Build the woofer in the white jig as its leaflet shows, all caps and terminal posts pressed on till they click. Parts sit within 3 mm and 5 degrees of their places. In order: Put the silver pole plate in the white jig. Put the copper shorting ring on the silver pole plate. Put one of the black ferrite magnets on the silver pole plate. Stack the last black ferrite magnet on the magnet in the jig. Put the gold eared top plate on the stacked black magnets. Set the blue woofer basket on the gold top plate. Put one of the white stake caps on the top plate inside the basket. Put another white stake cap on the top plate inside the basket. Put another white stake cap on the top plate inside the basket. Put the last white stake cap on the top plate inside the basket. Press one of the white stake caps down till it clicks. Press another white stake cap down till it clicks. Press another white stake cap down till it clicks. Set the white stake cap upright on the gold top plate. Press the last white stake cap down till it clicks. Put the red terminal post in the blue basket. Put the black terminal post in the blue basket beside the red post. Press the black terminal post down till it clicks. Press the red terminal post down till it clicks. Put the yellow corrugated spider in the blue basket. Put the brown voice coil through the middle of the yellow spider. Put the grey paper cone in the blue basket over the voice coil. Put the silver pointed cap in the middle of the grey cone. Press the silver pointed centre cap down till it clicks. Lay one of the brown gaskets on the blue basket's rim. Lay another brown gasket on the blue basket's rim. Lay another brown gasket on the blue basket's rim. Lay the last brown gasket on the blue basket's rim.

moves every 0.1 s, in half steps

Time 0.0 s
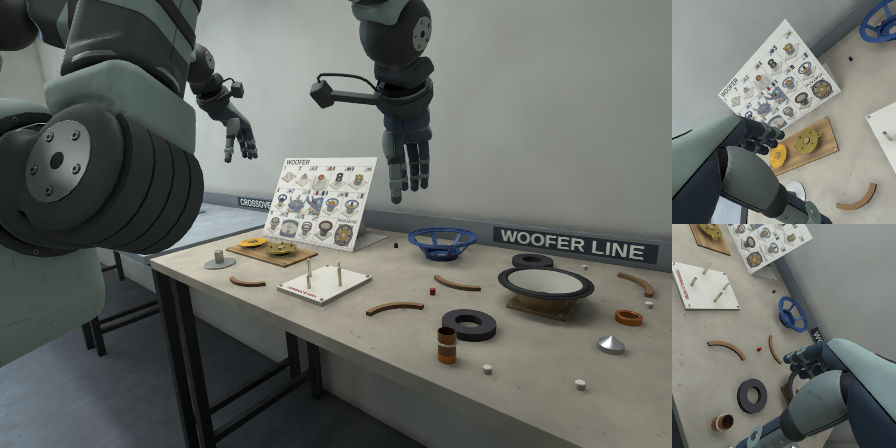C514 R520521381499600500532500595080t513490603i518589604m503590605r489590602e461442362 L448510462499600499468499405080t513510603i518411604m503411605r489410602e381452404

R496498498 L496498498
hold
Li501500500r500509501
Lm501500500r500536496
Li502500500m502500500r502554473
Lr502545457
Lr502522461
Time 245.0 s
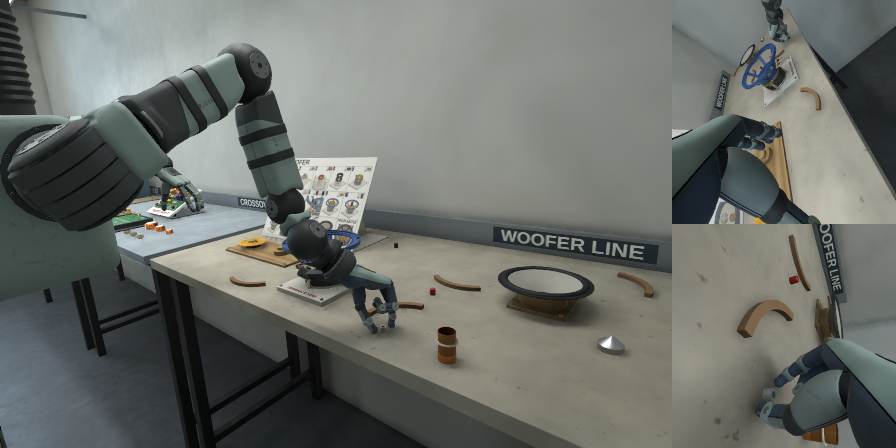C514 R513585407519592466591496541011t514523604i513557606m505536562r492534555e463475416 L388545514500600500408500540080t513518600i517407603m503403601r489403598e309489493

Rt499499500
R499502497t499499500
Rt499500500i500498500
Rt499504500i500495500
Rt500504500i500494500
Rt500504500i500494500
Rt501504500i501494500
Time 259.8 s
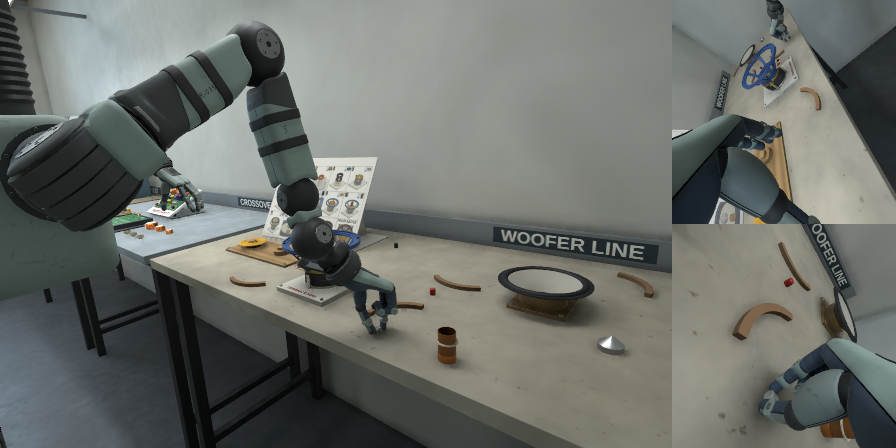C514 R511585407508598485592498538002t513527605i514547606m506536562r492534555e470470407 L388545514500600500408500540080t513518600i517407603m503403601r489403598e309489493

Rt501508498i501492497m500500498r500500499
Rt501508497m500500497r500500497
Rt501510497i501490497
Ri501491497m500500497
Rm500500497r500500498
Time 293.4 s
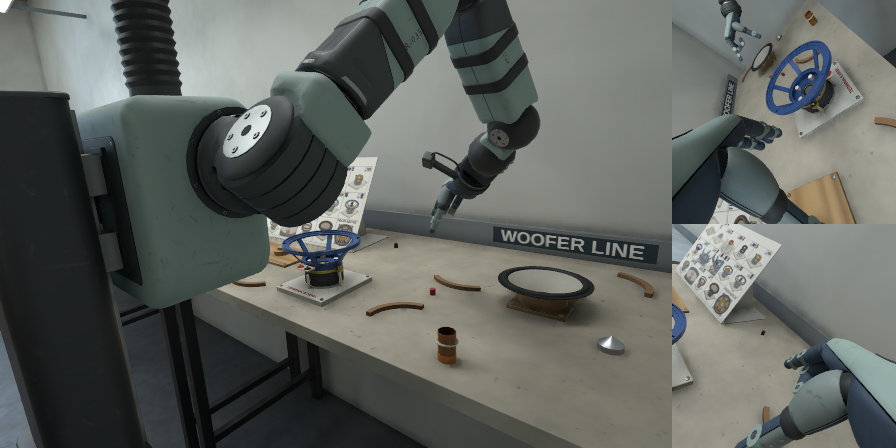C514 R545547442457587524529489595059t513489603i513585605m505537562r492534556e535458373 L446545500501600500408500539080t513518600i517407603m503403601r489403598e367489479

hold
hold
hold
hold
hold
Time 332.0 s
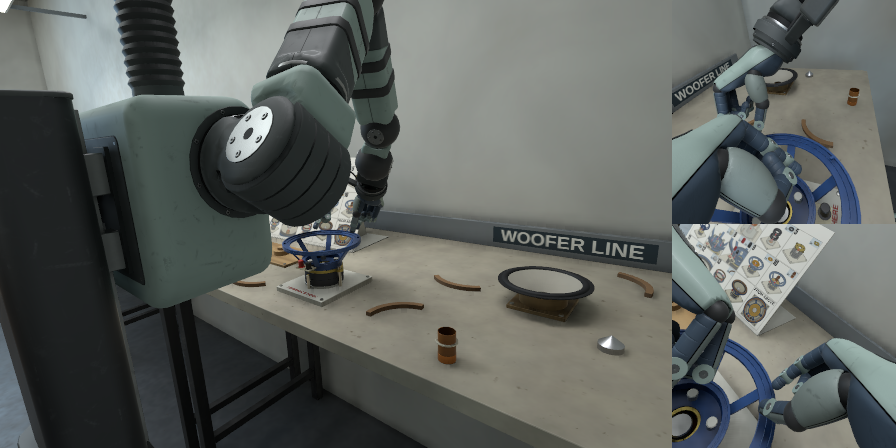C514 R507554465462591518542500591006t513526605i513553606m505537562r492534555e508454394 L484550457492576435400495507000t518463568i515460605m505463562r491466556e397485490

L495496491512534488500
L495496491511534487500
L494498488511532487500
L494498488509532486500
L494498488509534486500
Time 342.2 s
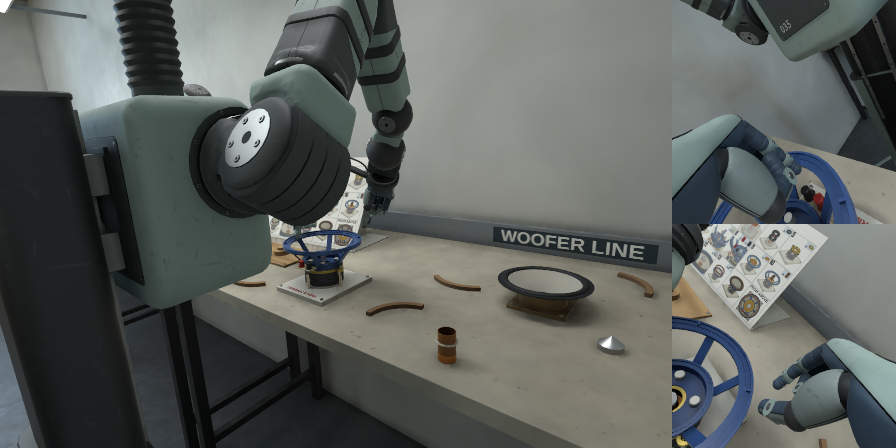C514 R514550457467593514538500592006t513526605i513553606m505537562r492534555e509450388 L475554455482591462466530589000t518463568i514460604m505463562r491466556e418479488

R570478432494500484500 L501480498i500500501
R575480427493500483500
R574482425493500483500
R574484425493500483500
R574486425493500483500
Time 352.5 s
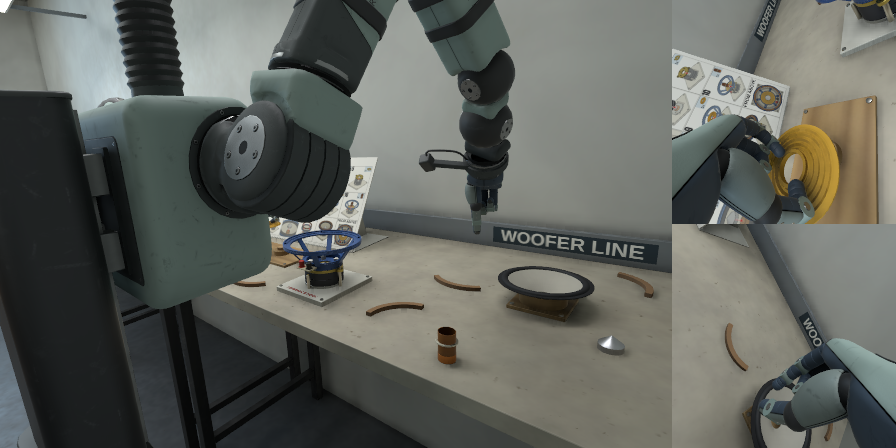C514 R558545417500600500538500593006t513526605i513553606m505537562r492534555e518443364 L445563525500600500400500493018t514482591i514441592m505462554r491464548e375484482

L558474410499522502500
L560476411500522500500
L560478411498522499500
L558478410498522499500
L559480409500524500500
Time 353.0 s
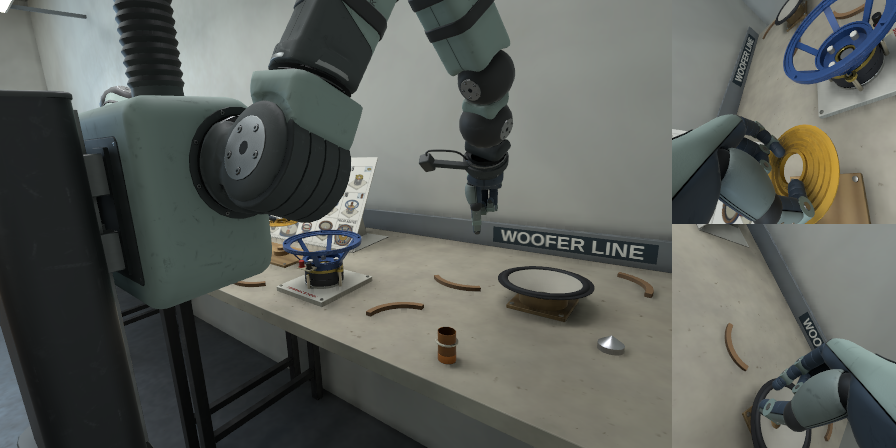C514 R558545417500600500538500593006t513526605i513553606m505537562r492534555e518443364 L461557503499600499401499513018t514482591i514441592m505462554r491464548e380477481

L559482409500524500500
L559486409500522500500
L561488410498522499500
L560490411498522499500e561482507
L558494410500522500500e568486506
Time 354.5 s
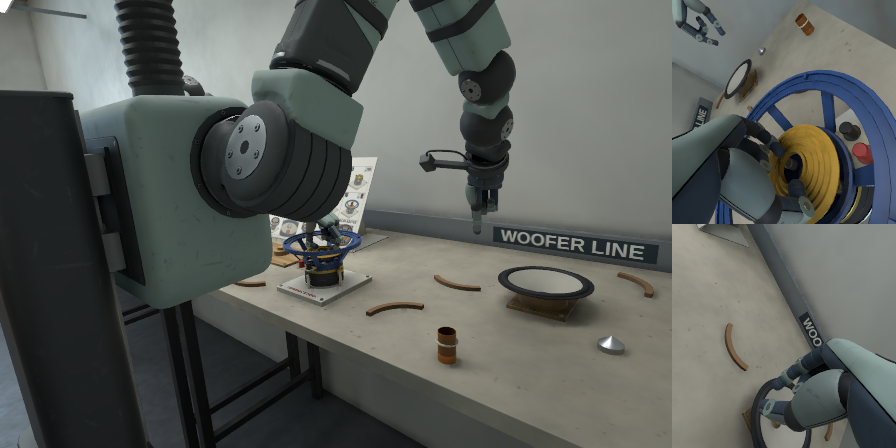C514 R558545417500600500538500593006t513526605i513553606m505537562r492534555e518442364 L488567463498600499412499547018t514482591i514441592m505462554r491464548e413474486

hold
L498506499
L496512498499502502500
L496510498
hold
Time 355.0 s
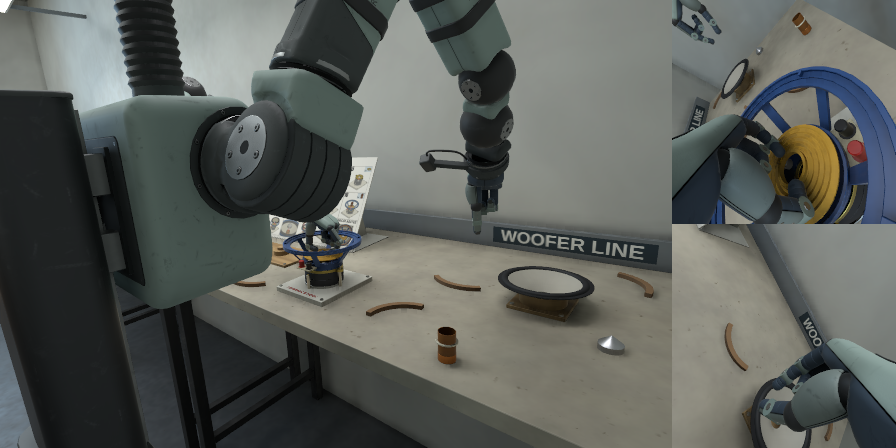C514 R558545417500600500538500593006t513526605i513553606m505537562r492534555e518443364 L488569463498600498412499548018t514482591i514441592m505462554r491464548e414475486

hold
hold
L498500499
L498502499
L498504499
L498506499501500498500
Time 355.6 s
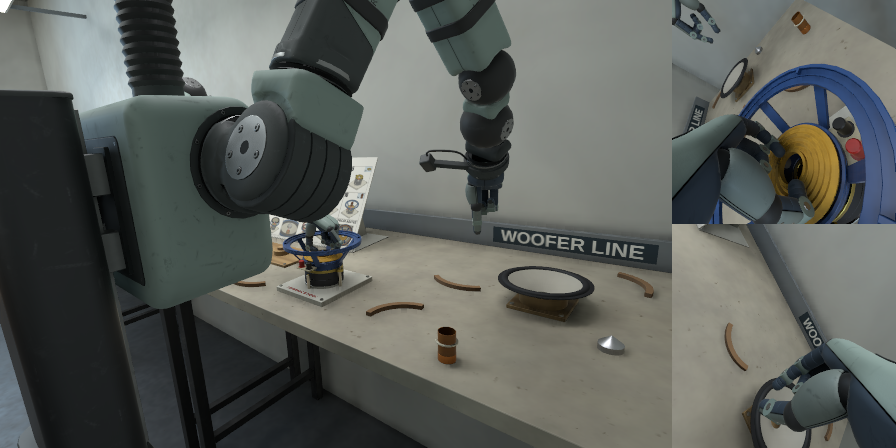C514 R558545417500600500538500593006t513526605i513553606m505537562r492534555e518442364 L488570463498600499412499548018t514482591i514441592m505462554r491464548e414475486

L496506498
L496506498
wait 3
L498498499
hold
hold
L499500497
hold
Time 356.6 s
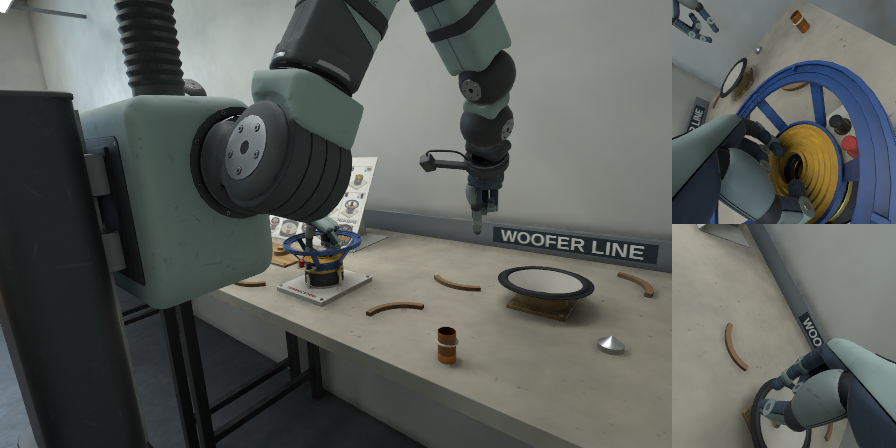C514 R558545417500600500538500593006t513526605i513553606m505537562r492534555e518443364 L487571463499600499412499548018t514482591i514441591m505462554r491464548e414476487

Rt500499500i500501500
Rt499492501i500510501m499500508
Rt499480502i502521502m499506525
Rt500470499i504530499m498529539
Rt501471497i506526497m500548534
Ri505517496m501543518
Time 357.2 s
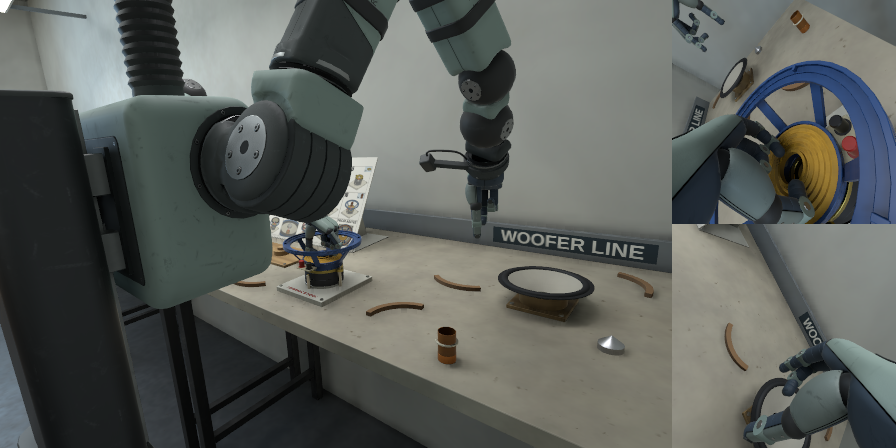C514 R558545417500600500538500593058t512499605i516581606m504560602r492534555e518443364 L487571463498600499412499548018t514482591i514441591m505462554r491464548e414476487

Rt500490498i504508498m501529504
Rm501513499
hold
hold
hold
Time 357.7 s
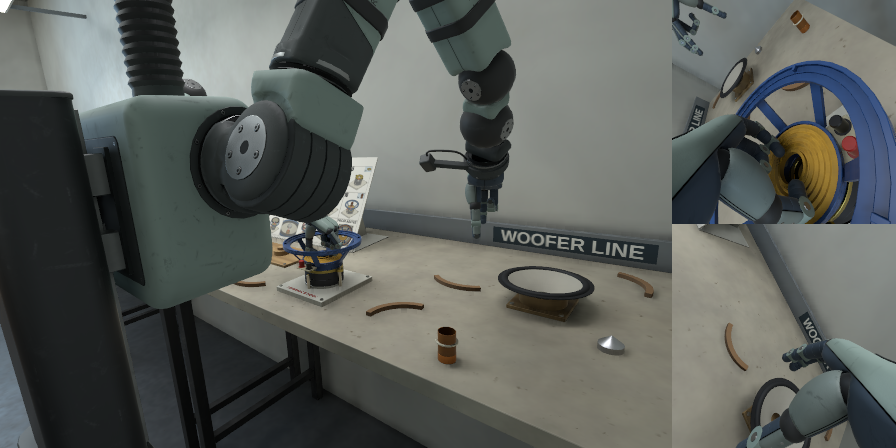C514 R558545417500600500538500593080t512490603i520589604m505590605r492534555e518443364 L487571463498600499412499548018t514482591i514441591m505462554r491464548e414476487

R494498490500490500500t500503501i500494501m500496500 Lt500499499i500503499
R487498481500480500500t500506501i500490501m500493500 Lt500499500i500501500
R483502472500474500500t500509501i500488501m500490500 L499498497t500501500i500499500
R479510465500468500500t500511500i500489500m500489500
R475518464500464500500t500511500i500489500m500489500 Lt500502500i500498500
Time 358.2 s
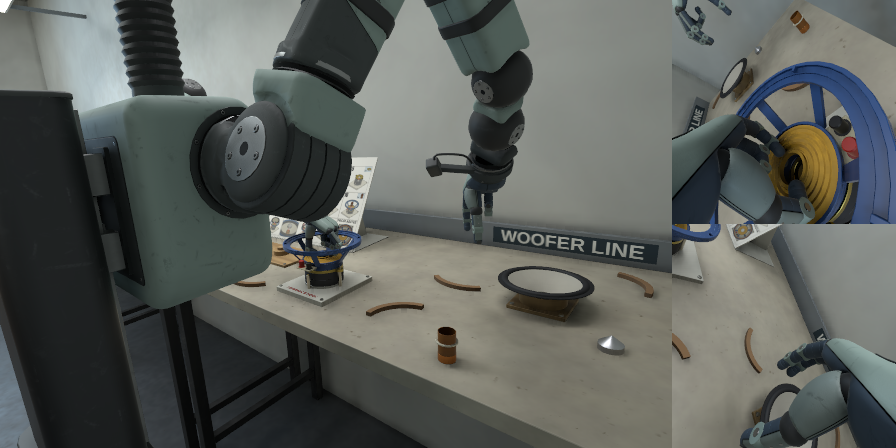C514 R554547411500600500517500599063t513500604i520575605m505578605r492534555e521443359 L487570463498600499412499548019t514483591i514440591m505462554r491464548e414476487

R475524464500462500500t500511500i500496500m500489500 L500496500t499504500i499495500m500501503r500501503
R476526462500462500500t500506500i500496500m500495500 L500486500t499505500i499494500m500500505r500501504
R474526461498462499500t500505500i500497500m500495500 L498474499i499495500m500500505r500502505
R474526461498462499500i500498500m500499500 L497460496m500500505r500501504
R473526463500460500500t500507500i500496500m500497500r500500498 L496448500r500501503
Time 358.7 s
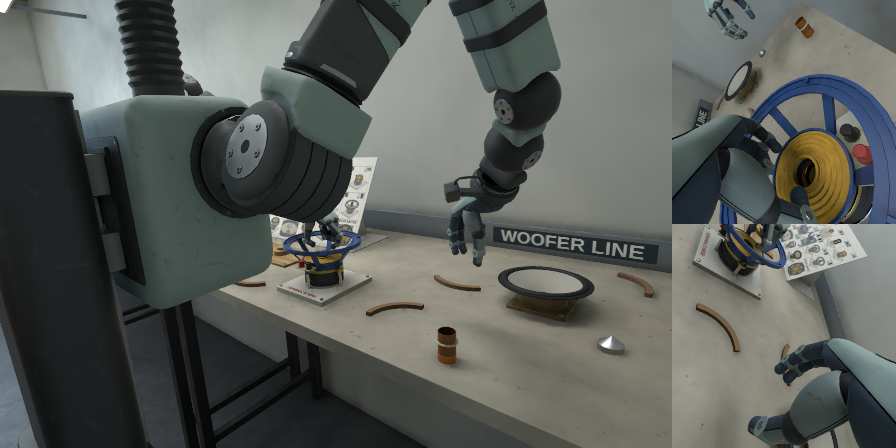C514 R548553401500600500482500598047t512510604i520569605m505569605r492534555e528446354 L487564463498600499412499548027t513488591i513434592m505463560r491466554e412473485

R474528461500460500500t500502500i500499500r499500500 L487438509500498500500r500500502
R476528462500462500500t500503500i500498500m500498500 L473436520m500500501
R475530464498462499500t500499500i500501500r500500501 L451444541500496500500
R473530465498462499500 L432456558500496500500
R473530465498462499500 L422466565501494498500
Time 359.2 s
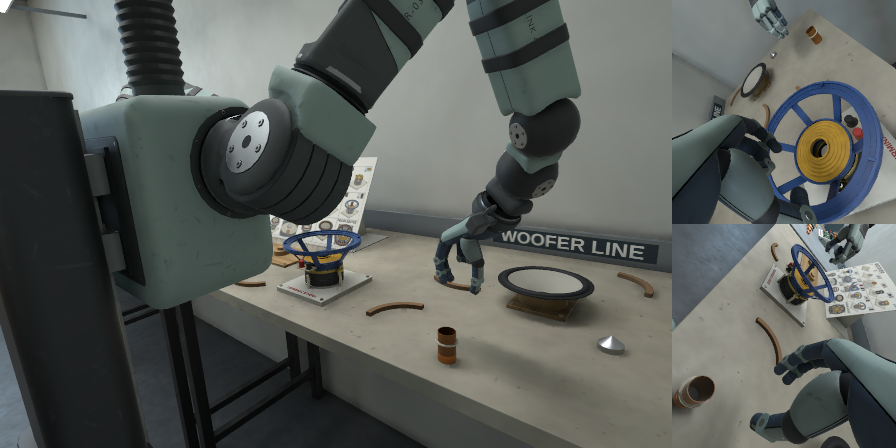C514 R542561392500600500449500586043t513512604i520568605m505567605r492534555e534451354 L476550473499600499411499545027t513488591i513434592m505463562r491466555e396468481

R474530466500464500500t500499500 L421470567503494499500e414516485
R480530468500468500500 L424474566502494501500
R484528473500472500500 L428478563500494500500
R488526479500478500500 L436484556
R490522484500484500500 L444490547502496501500
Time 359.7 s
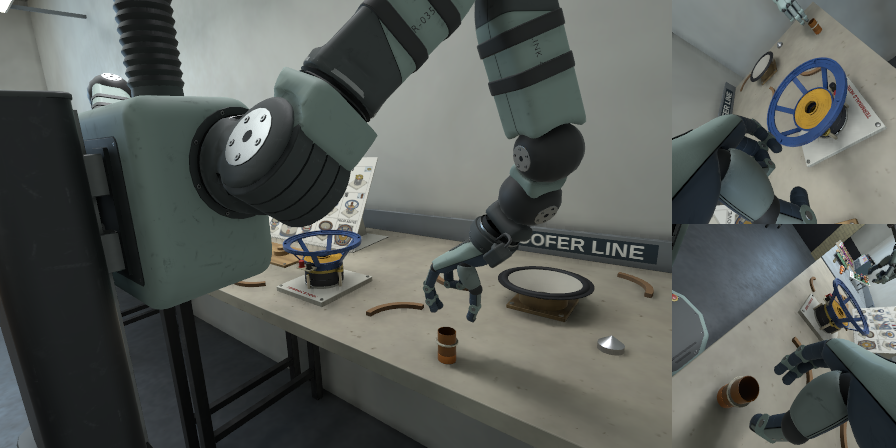C514 R537569385500600500429500571043t512511604i520568605m505567605r492534555e539456358 L458545489500600499409500541027t513488591i513434592m505463562r491466555e376472477

R492512489 L456500537
R496504494500496500500 L467504526502498501500
L482504514
hold
hold
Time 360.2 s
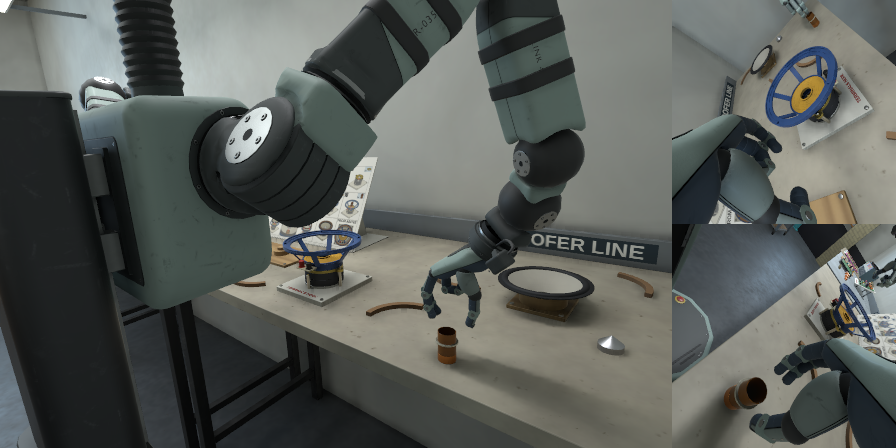C514 R537570384500600500427500568043t512511604i520568605m505567605r492534555e540457358 L452546495500600500408500539027t513488591i513434592m505463562r491466555e372474475

hold
R491512496498502499500
R483526494
R485532495
R495528497
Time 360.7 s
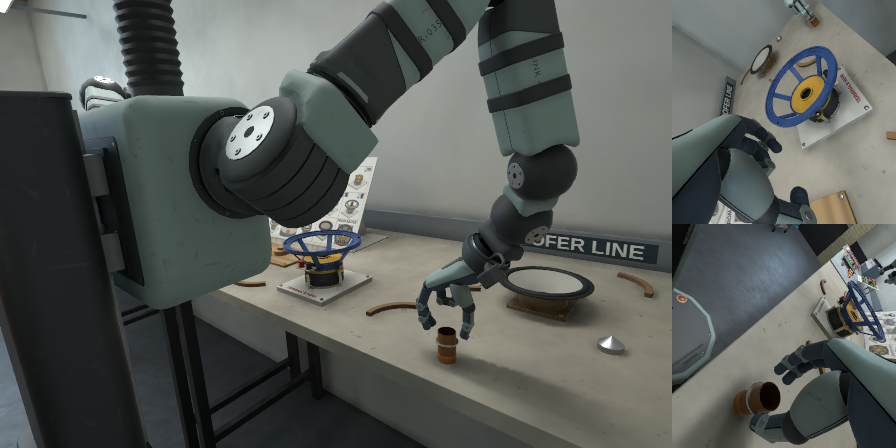C514 R534575384500600499428500569043t512511604i520568605m505567605r492534555e542460360 L452546495500600500408500539027t513488591i513434592m505463562r491466555e372474475

R499516497
hold
hold
hold
R499496497
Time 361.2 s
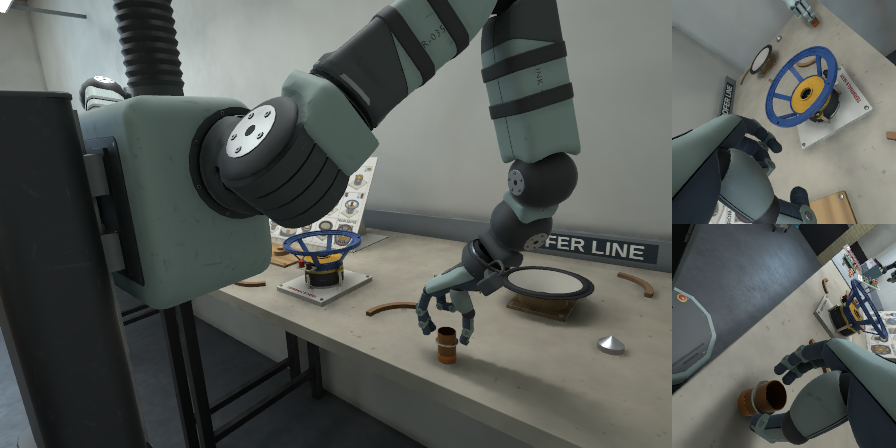C514 R534576383500600500428500569043t512511604i520568605m505567605r492534555e543462361 L452546494500600500408500539027t513488591i513434592m505463562r491466555e372474475

R500494496500498500500t500502500i500498500m500499500
Rt500505500i500495500m500495500
Ri500495500
Rt500505500i500495500m500495500
Rt500504500i500494500m500495500
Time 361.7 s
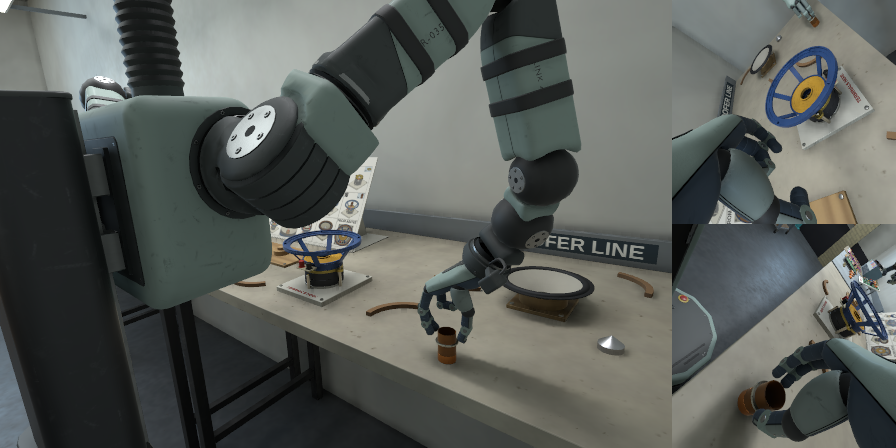C514 R535576383500600499427500568033t513516605i520562605m505562605r492534555e543461360 L452546494500600500408500539027t513488591i513434592m505463562r491466555e372474475

Rt500504500i500494500m500495500
Rt500504500i500494500m500495500
Rt500504500i500494500m500495500
Rt500504500i500494500m500495500
Rt500501500i500498500m501500500
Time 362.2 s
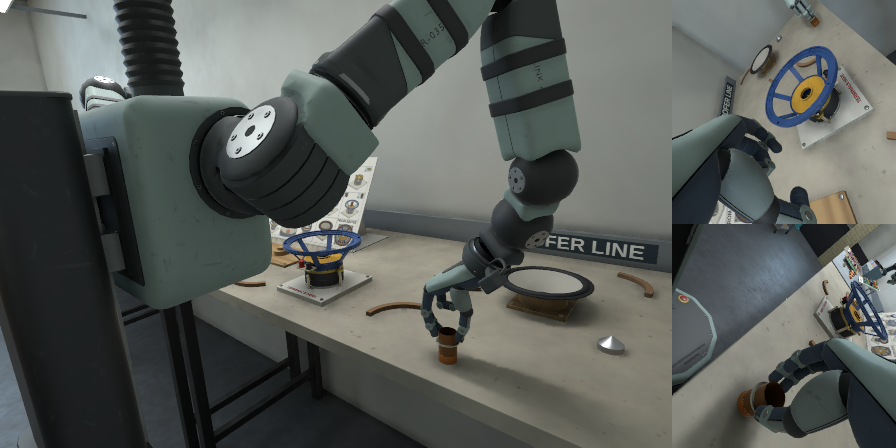C514 R535576383500600499427500568023t513519605i520554606m505555605r492534555e543461360 L452546494500600500408500539027t513488591i513434592m505463562r491466555e372474475

Rt500505499i499498499m500499499
Rt501510497i499497498m500497498r500500497
R499498497
R498486499t501510498i499495499m500495499
R497470501t501509498r500500498
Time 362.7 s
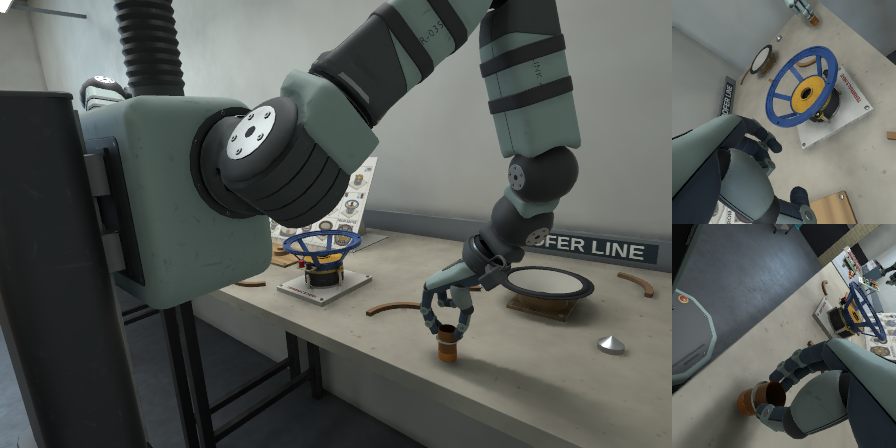C514 R535574383500600499427501568021t513521604i520555605m505556605r492534552e542461360 L453546494500600500408499539027t513488591i513434592m505463562r491466555e372474475

R489458513r500500498
R480450528r500500498
R470446550502500501500
R462446566t500509498r500500498
R454448578
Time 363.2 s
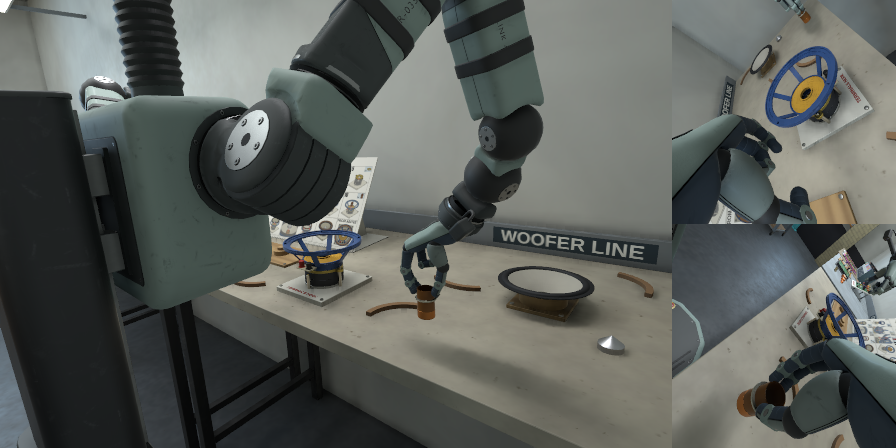C514 R528561395500600500427500568021t513521604i520555606m505556605r492534550e532451362 L452546494500600500408499539027t513488591i513434592m505463562r491466555e372474475

R449450584
R447454588r500501498
R447456588
R446458589
R446460589
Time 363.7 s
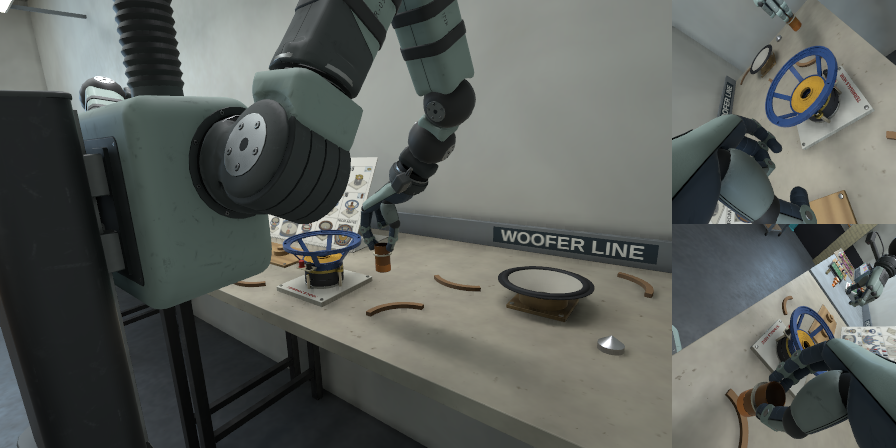C514 R514550418500600499427501568021t513521604i520555606m505556605r492535547e518444370 L452546495500600500408500539027t513488591i513434592m505463562r491466555e373474475

R446464589r500501499
R445466591
R445470591501500503500
R445474591
R445478591
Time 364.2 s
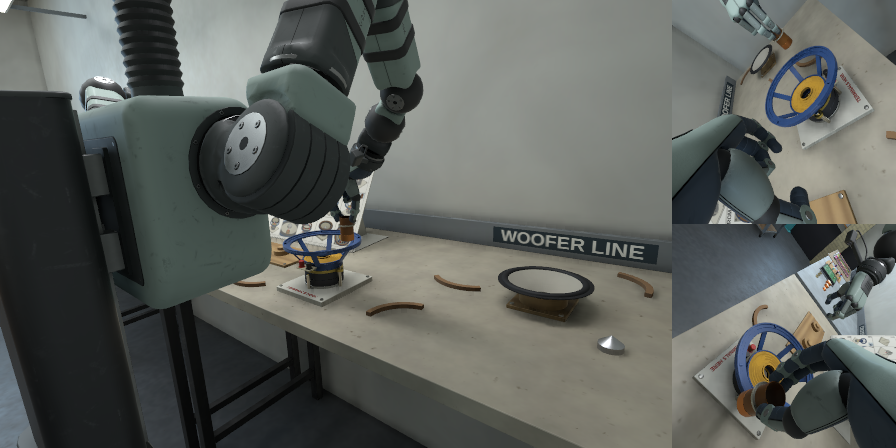C514 R499542443499600499427500568021t513521604i520555606m505556605r492536547e509445380 L452546495500600500408500539027t513488591i513434592m505463562r491466555e372474475

R445484591
R446498589
R449514582
R467538555e508540548
R485556526e519540538
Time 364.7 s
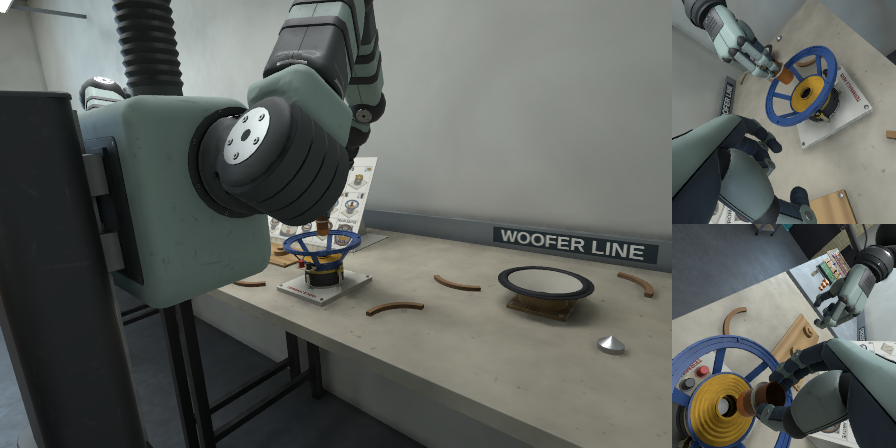C514 R487546463499600499427500568021t513521604i520555606m505556605r492536547e505453394 L452546495500600500408500539027t513488591i513434592m505463562r491466555e372474475

R498558504e525536527
R502548496e524530518
R500526496e520518510
hold
hold
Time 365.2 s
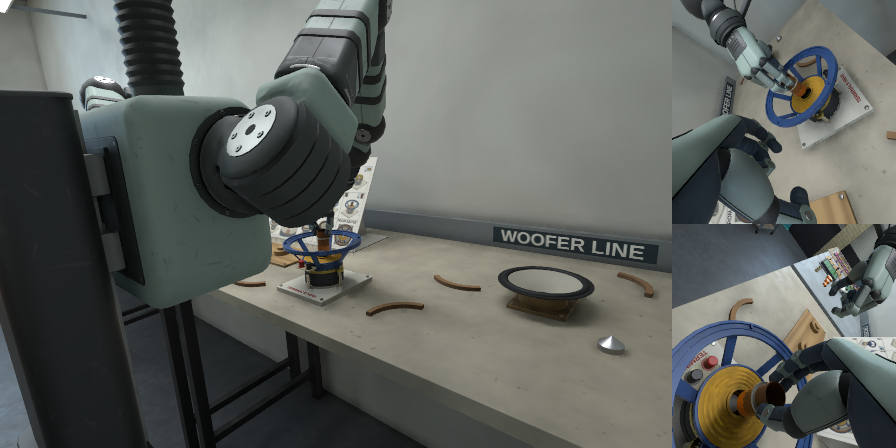C514 R487555463499600499427500568021t513521604i520555606m505556605r492536547e510458397 L452546495500600500408500539027t513488591i513434592m505463562r491466555e372474475

hold
R498502495503500499500
R497508492505500498500
R497510492
R496506494503500499500
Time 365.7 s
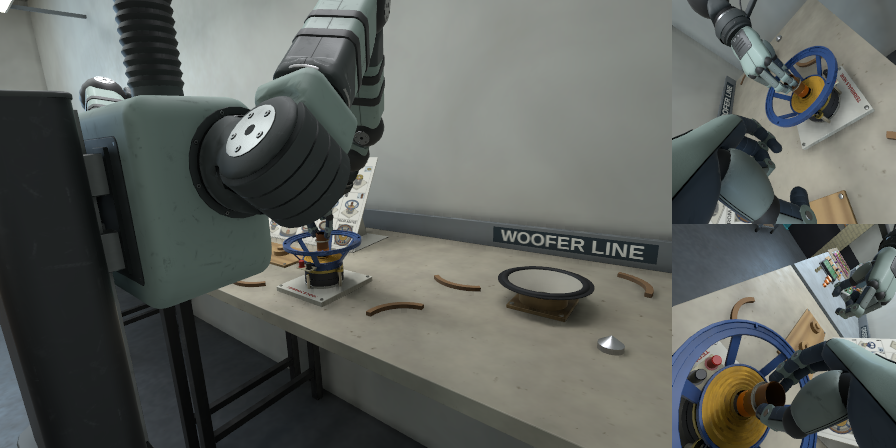C514 R486556463500600502427499568021t513521604i520555606m505556605r492536547e509458398 L452546495500600500408500539027t513488591i513434592m505463562r491466555e372474475

R497504496
hold
hold
hold
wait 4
R502500496501498503500
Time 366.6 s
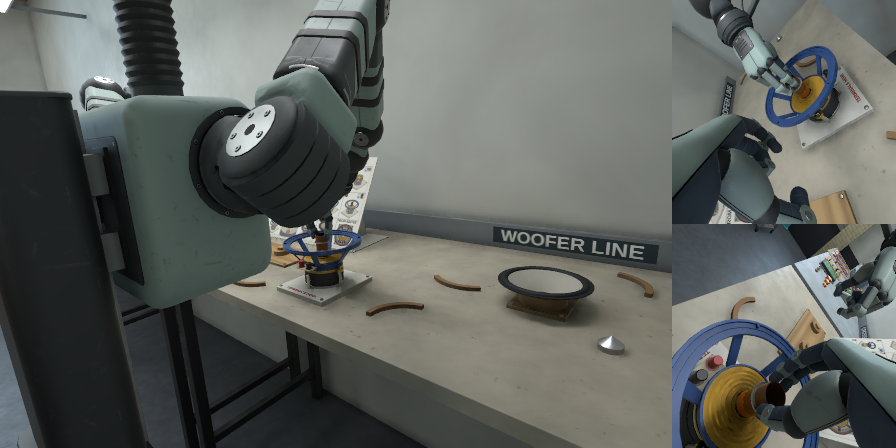C514 R486557463500600502427499568021t513521604i520555606m505556605r492536547e509459398 L452546495500600500408500539027t513488591i513434592m505463562r491466555e372474475

Rt500508499i500495499m499494498
R502502496
hold
R499504497
R499504497
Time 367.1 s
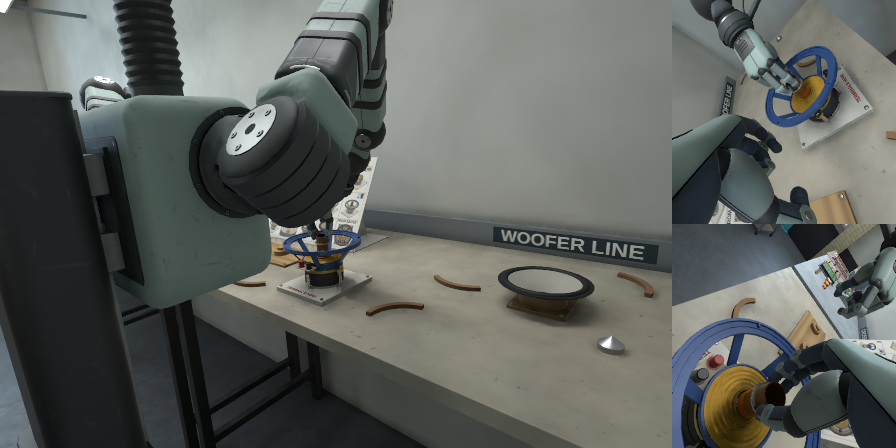C514 R486557463499600502426498567021t512521605i520554606m504555605r492536547e510459398 L452546495500600500408500539027t513488591i513434592m505463562r491466555e372474475

R500504496
R502508496
R501510498
R501498498
Rm501497499
